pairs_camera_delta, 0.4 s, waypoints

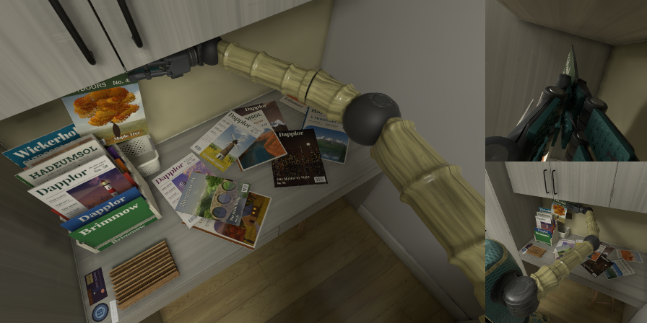R -291 -241 686, -86 38 -33, -51 -67 54, 3. Base. Camera 909, -7 -56 -83

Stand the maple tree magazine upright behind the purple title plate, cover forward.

position x=-118 y=+75 z=-16 rotation rx=-0.2 ry=-0.1 rz=+0.2 grip=-3 | base forward=+0 left=+0 turn_left=+0.0
